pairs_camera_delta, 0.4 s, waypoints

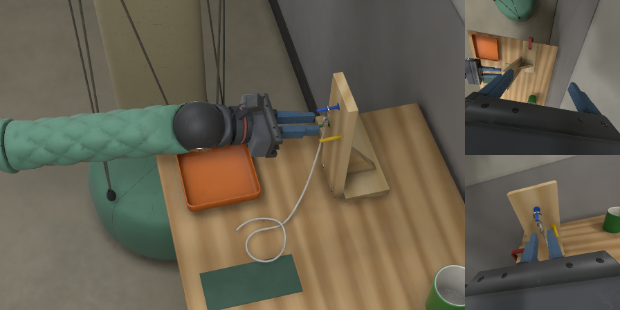R 139 -56 1399, 95 -3 32, 22 79 -57, 19. L 304 -312 1299, 2 57 82, 99 -14 8, 110. Camera 1324, -2 -57 -82

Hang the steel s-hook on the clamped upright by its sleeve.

R: position x=+25 y=+0 z=+9 rotation rx=+0.0 ry=+0.0 rz=+0.1 | L: position x=+0 y=+0 z=+0 rotation rx=-0.1 ry=+0.0 rz=+0.0
